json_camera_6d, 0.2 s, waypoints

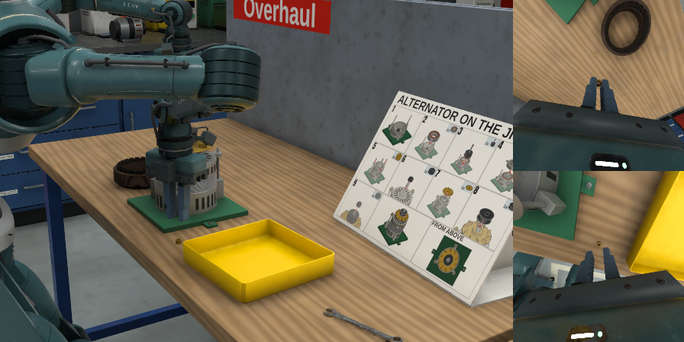R -152 81 1304, -1 95 31, 87 16 -46, 18. L -192 -178 1674, -1 95 31, -92 -14 38, 9. Base. Camera 547, 1 -95 -31
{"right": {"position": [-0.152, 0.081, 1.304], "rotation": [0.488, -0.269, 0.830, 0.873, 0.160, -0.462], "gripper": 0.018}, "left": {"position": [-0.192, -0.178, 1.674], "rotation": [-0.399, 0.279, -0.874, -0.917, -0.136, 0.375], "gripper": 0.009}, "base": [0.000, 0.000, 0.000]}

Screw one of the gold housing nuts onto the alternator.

{"right": {"position": [-0.151, 0.102, 1.311], "rotation": [0.488, -0.268, 0.831, 0.873, 0.160, -0.461], "gripper": 0.018}, "left": {"position": [-0.182, -0.171, 1.654], "rotation": [-0.400, 0.279, -0.873, -0.916, -0.136, 0.376], "gripper": 0.000}, "base": [0.000, 0.000, 0.000]}
